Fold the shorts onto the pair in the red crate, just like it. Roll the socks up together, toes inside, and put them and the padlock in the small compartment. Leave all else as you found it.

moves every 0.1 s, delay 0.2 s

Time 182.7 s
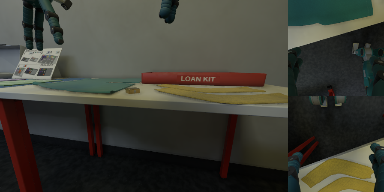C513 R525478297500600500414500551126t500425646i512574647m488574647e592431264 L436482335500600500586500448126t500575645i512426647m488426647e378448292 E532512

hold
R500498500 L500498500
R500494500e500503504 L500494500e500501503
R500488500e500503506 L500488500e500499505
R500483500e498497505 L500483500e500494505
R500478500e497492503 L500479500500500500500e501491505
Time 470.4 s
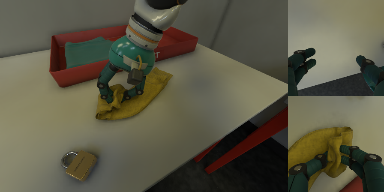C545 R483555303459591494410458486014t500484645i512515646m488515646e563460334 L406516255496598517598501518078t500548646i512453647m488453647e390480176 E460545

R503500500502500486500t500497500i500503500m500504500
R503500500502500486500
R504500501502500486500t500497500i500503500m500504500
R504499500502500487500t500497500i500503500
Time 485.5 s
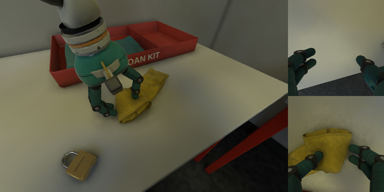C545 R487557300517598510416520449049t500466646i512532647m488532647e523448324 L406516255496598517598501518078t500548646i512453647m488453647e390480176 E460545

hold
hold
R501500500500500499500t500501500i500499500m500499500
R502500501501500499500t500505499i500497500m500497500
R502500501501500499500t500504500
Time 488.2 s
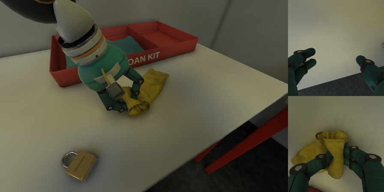C545 R491558303530593519420536451008t500488644i512513646m488513645e517449321 L406516255496598517598501518078t500548646i512453647m488453647e390480176 E460545

R501496501495498507500i500490496
R503496502494498509500m500490496
R503495502494498510500
R503495502493497511500
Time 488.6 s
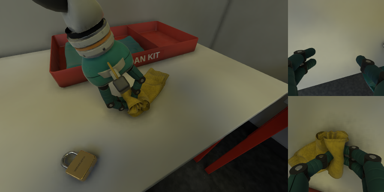C545 R492556303523596514419527448008t500488644i512513646m488513646e522448323 L406516255496598517598500518078t500548646i512453647m488453647e390480176 E460545

R504495503492497512500e534494511
R504496503492497512500t500512495e535495510
R504496504492497512500
R504497504491496511500
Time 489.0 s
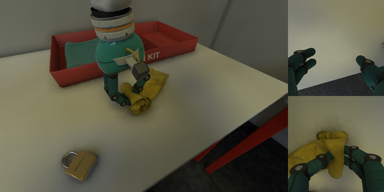C545 R493554304506600504418507443008t500488644i512513646m488513646e535445329 L406516255496598517598500518078t500548646i512453647m488453647e390480176 E460545

R504498504491496511500
R504499504491496511500
R504499504491495510500
R504499504491495510500
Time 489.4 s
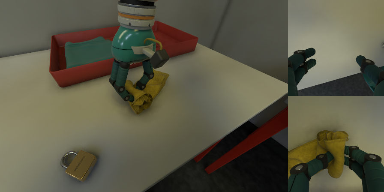C545 R494553305489599491422485439007t500489644i512513646m488513646e551446332 L406516255496598517598500518078t500548646i512453647m488453647e390480176 E460545

R504499504491496511500
R504500505491496511500
R504501505491495511500
R504501505491494510500
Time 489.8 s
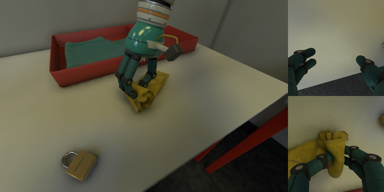C545 R495552306475594476430465437007t500489643i512513646m488513646e565449333 L406516255496598517598500518078t500548646i512453647m488453647e390480176 E460545

R505501506490494509500
R504501506490495510500
R504501506491495510500
R504501505492495508500
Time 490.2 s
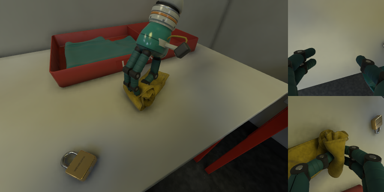C545 R497553309464585461441447439007t500489643i512513646m488513646e576456333 L406516255496598517598500518078t500548646i512453647m488453647e390480176 E460545

R503502503494496506500m500489496
R501502502496497504500i500489496
R500500501498499502500
R500500500499500501500
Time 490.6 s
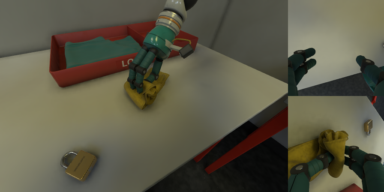C545 R498553310458576450451435442007t500489643i512513646m488513646e583464332 L406516255496598517598501518078t500548646i512453647m488453647e390480176 E460545

Rt500511495
hold
hold
R500500500
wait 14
R500500501504500497500
R501499501508500493500t500510496i500489496m500490496e489482502
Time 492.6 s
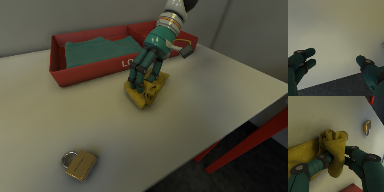C545 R498553310458575449452433443007t500489643i512513646m488513646e583465331 L406516255496598517598501518078t500548646i512453647m488453647e390480176 E460545

R500498501510500492500t500507497i500492497m500492497
R501498501510500491500t500499500i500499499m500499499
R502499501510500491500t500494502i500503501m500503501
R502498503510500492500t500492502i500506501m500506501
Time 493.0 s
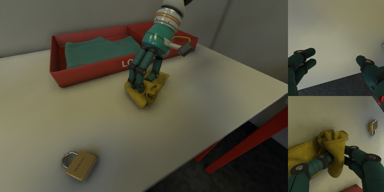C545 R498553311463582456448443437007t500489644i512513646m488513646e580460332 L406516255496598518598501518078t500548646i512453647m488453647e390480175 E460545

R502499504510500492500t500492502m500506501
R503499503509500492500t500494500i500505500m500505500
R503500503509500492500
R503500504510500492500t500498500i500503500m500503500
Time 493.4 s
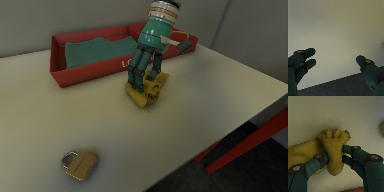C545 R500553312474592470441460429020t500481646i512518647m488518647e574453333 L406516255496598517598501518078t500548646i512453647m488453647e390480176 E460545

R503500504510500491500t500498500i500503500m500503500e480488500
R503501504510500492500t500496500i500504500m500504500e479489500
R503501504509500493500
R503501503507500493500
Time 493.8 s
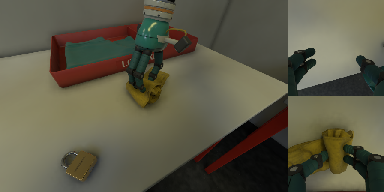C545 R501553314486598483438478425028t500477646i512522647m488522647e567448333 L406516255496598517598501518078t500548646i512453647m488453647e390480176 E460545

R501500503505500496500m500501500
Rm500501500
hold
hold
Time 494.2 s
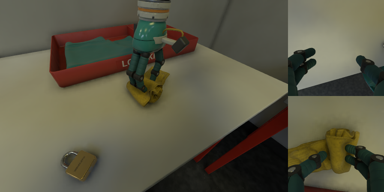C545 R503553316495600494436492423035t500474646i512525647m488525647e561445332 L406516255496598517598501518078t500548646i512453647m488453647e390480176 E460545

Ri500500499
hold
R500498500502500498500t500498500i500503499m500502500
R500493500505500495500m500503500
R498489499507500493500t500496500i500504500m500505499
R497488498508500494500m500503500
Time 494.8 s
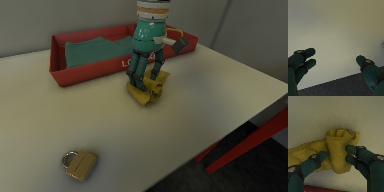C545 R503553316496600496436494423036t500473646i512526646m488526647e560445332 L406516255496598517598501518078t500548646i512453647m488453647e390480176 E460545

R496489497506500495500t500496500i500503501m500503500
R495491495505500496500
R494494493503500497500t500497500i500502500m500502500
R493495491502500498500
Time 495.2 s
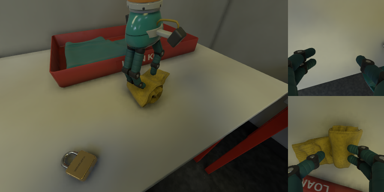C545 R502548316504600506436507423044t500469646i512530646m488530646e553441331 L406516255496598517598501518078t500548646i512453647m488453647e390480176 E460545

R494496493t500499500i500501500
hold
R500500499
hold
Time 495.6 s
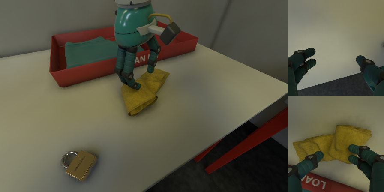C545 R499545312508599510437512424048t500467646i512532646m488532646e548440330 L406516255496598517598501518078t500548646i512453647m488453647e390480176 E460545

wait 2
R502501501499503501500t500501500i500499500m500499500
R504501501498506502500t500503500i500497500m500497500
R505502501498509503500t500505499
R506503501497511504500t500503500i500497500m500497500
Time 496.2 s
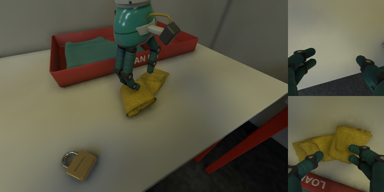C545 R499546312507599509435511425048t500467646i512532647m488532646e548440330 L406516255496598517598500518078t500548646i512453647m488453647e390480176 E460545

R507505502496514505500t500503500i500497500e518502502
R507506502495515506500t500507499i500494499m500494499e519503502
R506508502495515506500t500504500i500495500m500495500
R505509501496515506500t500504499i500496499
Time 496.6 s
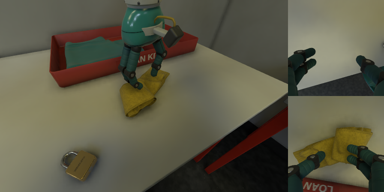C545 R502547313502600504423504436041t500471645i512529647m488529646e555441331 L406516255496598517598501518078t500548646i512453647m488453647e390480176 E460545

R503509501496511507500t500501501i500498501
R503511500496506507500t500503500i500498500m500498500
R502512500497503506500t500508498i500494498m500494498
R501513500497502506500t500502500i500498500m500498500
